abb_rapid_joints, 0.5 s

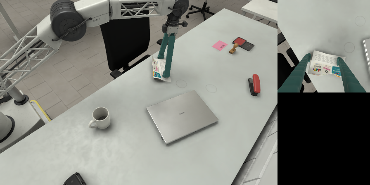R joints -67 54 41 0 85 16, 494 1029 769, 0 0 -100, 78 -63 0, 162. Torso joints 185. Camera 943 306 1535, -41 45 -79, 70 71 4
MoveAbsJ [-67.2,54.4,40.7,-0.1,85.1,15.9], vmax, fine, tool0;
g_MoveTo 161.9;
Set_torso [184.6];

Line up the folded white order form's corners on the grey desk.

MoveAbsJ [-67.2,54.4,41.1,-0.1,84.6,15.9], vmax, fine, tool0;
